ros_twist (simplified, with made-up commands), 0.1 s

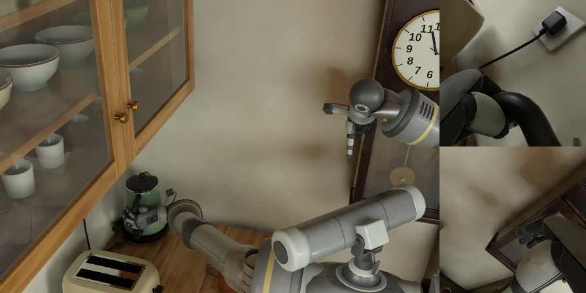R 428 53 588, 0 0 -100, 100 0 0, 81, tips 13 -10 103, 18 89 104, 3 90 105, -11 90 102, -24 88 86. L 512 754 168, 24 97 1, 97 -24 9, 0, tips 8 -40 101, 17 -33 102, 4 -44 107, -9 -35 101, -23 -51 91. Camera -676 90 1177, 84 23 -49, 27 -96 1

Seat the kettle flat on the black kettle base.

right_twist: {linear: {x: 0.000, y: -0.001, z: 0.000}, angular: {x: 0.00, y: 0.00, z: 0.00}}
right_gripper: {position: 0.081}
right_thumb: {thumb_x: 0.000, thumb_y: 0.000, thumb_z: 0.000}
right_index: {index_x: 0.000, index_y: 0.000, index_z: 0.000}
right_middle: {middle_x: 0.000, middle_y: 0.000, middle_z: 0.000}
right_ring: {ring_x: 0.000, ring_y: 0.000, ring_z: 0.000}
right_little: {little_x: 0.000, little_y: 0.000, little_z: 0.000}
left_twist: {linear: {x: 0.005, y: -0.004, z: -0.005}, angular: {x: 0.01, y: 0.04, z: -0.01}}
left_gripper: {position: 0.000}
left_thumb: {thumb_x: 0.000, thumb_y: 0.000, thumb_z: 0.000}
left_index: {index_x: 0.000, index_y: 0.000, index_z: 0.000}
left_middle: {middle_x: 0.000, middle_y: 0.000, middle_z: 0.000}
left_ring: {ring_x: -0.012, ring_y: -0.009, ring_z: 0.000}
left_little: {little_x: 0.001, little_y: -0.014, little_z: 0.000}
